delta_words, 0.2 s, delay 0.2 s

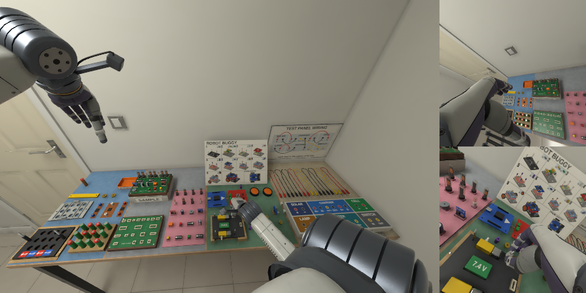R 67 717 422, -14 99 2, -8 -3 100, 0, tips 15 36 125, 16 60 125, 6 44 68, -10 41 60, -22 41 55. L -335 198 365, 0 100 0, 61 0 -80, 96, tips 15 12 123, 21 -106 124, 4 -106 125, -13 -107 122, -28 -104 102. Base. Camera 788, 0 57 82, 100 0 0

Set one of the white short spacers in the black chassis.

R down 11 near 1t501504499i500496499m500500500r500500500l500500500 B500500500
